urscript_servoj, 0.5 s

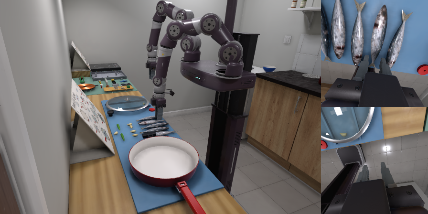R joints 60 21 37 106 0 16 -60, 218 -462 171, 0 1 -100, -1 -100 -1, 35. L joints -42 41 47 80 -1 11 42, 322 -48 50, 0 0 -100, -2 -100 0, 32. Torso joints 871. Base. Camera 730 982 577, -35 -85 -39, -93 37 2
servoj([1.0463, 0.3670, 0.6526, 1.8539, 0.0017, 0.2735, -1.0406]) # right
rq_move(161) # right
servoj([-0.7345, 0.7231, 0.8288, 1.3926, -0.0120, 0.1935, 0.7307]) # left
rq_move(168) # left
set_torso([0.871])
set_base([0.000, 0.000, 0.0000])

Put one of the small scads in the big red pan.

servoj([1.0454, 0.3667, 0.6529, 1.8539, 0.0000, 0.2732, -1.0379]) # right
servoj([-0.7370, 0.7970, 0.8299, 1.3444, -0.0123, 0.1695, 0.7417]) # left
